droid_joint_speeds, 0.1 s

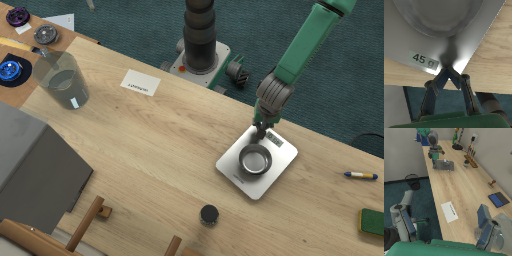R joints 134 42 71 119 126 27 1, 435 -26 310, 26 81 -52, 93 -35 -7, 116. L joints 148 38 -1 104 135 46 33, 462 486 32, 0 0 -100, 38 -93 0, 0. Torso joints 270. Camera 940 540 991, -35 -23 -91, -50 87 -3

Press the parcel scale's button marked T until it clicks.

[0.01, 0.01, 0.00, 0.01, 0.00, 0.00, 0.00, 0.00, 0.47, -0.13, -0.29, 0.48, -0.31, -0.57, 0.33, 0.66, 0.000]
